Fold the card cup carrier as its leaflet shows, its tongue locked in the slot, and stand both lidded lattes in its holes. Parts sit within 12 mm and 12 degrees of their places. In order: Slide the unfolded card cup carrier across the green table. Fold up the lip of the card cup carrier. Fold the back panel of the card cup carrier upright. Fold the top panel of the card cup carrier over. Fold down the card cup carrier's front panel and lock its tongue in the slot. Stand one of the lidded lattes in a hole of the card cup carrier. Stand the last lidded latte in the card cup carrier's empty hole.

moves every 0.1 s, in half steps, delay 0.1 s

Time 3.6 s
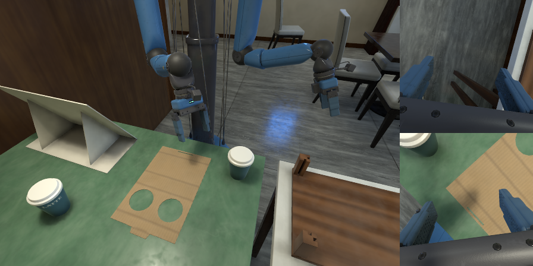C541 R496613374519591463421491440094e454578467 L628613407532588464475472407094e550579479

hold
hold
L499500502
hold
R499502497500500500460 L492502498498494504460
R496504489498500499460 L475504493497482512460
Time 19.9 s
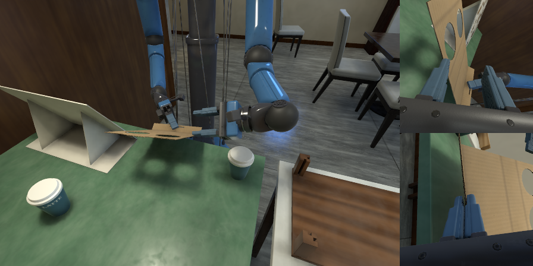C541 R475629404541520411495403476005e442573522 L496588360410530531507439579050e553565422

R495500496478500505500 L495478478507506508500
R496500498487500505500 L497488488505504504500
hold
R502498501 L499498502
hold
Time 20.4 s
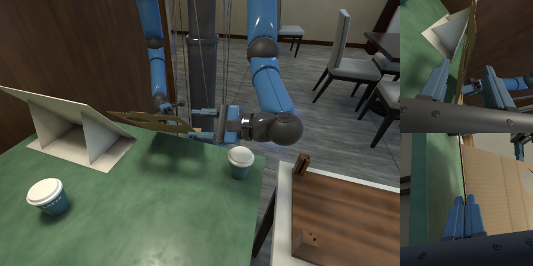C541 R474629403541506409499400493005e443574518 L495584355410521538516434573050e552556411

hold
L495500502499500497500
L484498506497500496500
L473500512498500495500
L463506518
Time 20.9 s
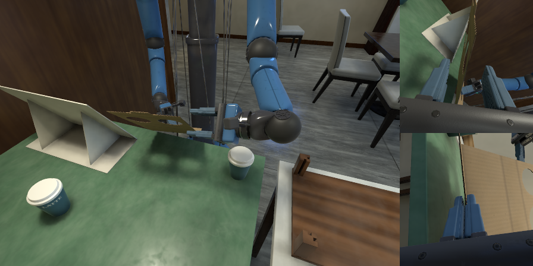C541 R475629403541506409499400493005e442574518 L493583356410522538515435574050e551557412

L458510520499500497500
L453510520
L456512519
L461512517
L469508514
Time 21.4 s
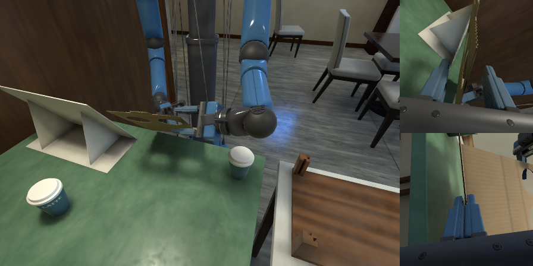C541 R475629403541506409499400493005e442574518 L482586361411525538513435575050e546561417

L478504510500500500460
L487502505500500500460
L495502502500500500460
L500500500
L503500499500500500465
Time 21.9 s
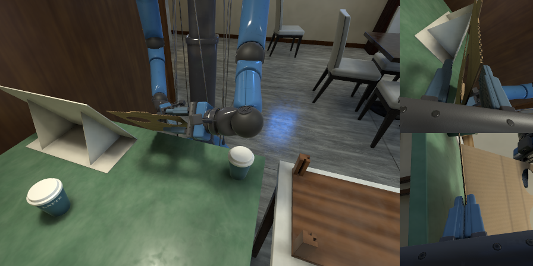C541 R475629403541506409499400493005e442574518 L476587363411525538513435575035e544562419

hold
L500498500
hold
hold
R500500500505500498500
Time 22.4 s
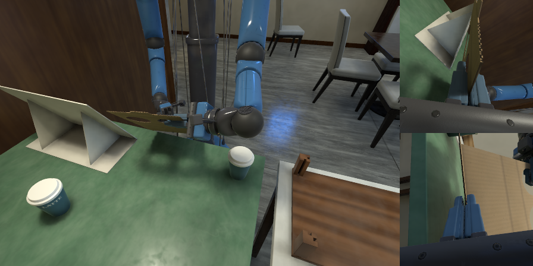C541 R475629403541506409499400493005e442574518 L477587363411525538513435575006e544561419

R501498498518500495500
R501498498525500494500
R501496498527500495500
R501496498525500494500
R499496497525500494500
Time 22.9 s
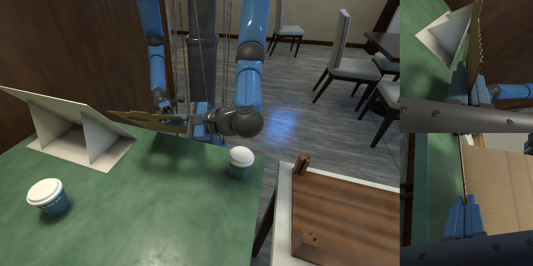C541 R475628403541519411495403477005e443573521 L477587363411525538514435575006e544561418

R499496497525500494500
R499496497524500496500
R499496497524500496500
R501496498525500494500
R501496498529500494500
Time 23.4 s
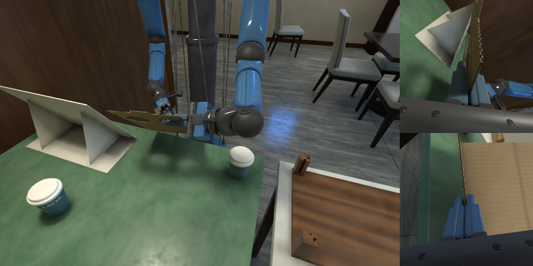C541 R475627402543537418491411455005e445572523 L477587363411525538514435575006e544561418

R501496498535500492500
R498496499536500493500
R498496499529500494500
R500498500520500496521
R502498501510500498500
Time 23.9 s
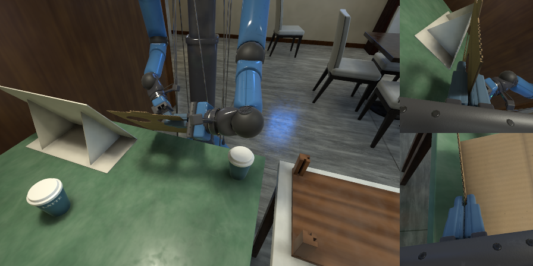C541 R474626402546557432485429431005e447574520 L477587363411525538514435575006e544561418

hold
hold
hold
hold
hold
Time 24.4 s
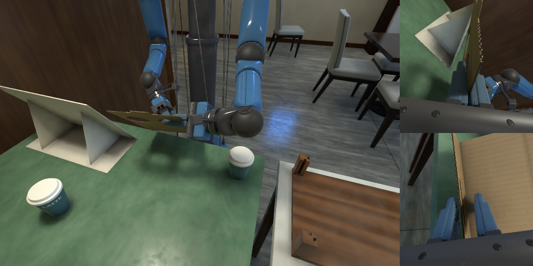C541 R474626402546559434485432428026e447574519 L476587363411525538513435575006e544561419

hold
R500500500
R502492505
R506472520
R507446528504498497500
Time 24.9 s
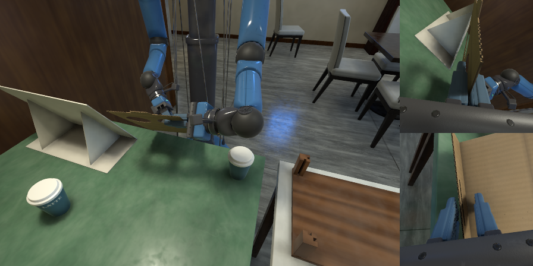C541 R475626402546559434485432428026e447574519 L477587363411525538513435575006e544561418

R505416518509498495500
R503392499512498492500 L501500503
R498382475515496492500 L504504506496500503500
R494382455516496490500 L506508511492500503500
R491384443518496489500 L506512516489500504500
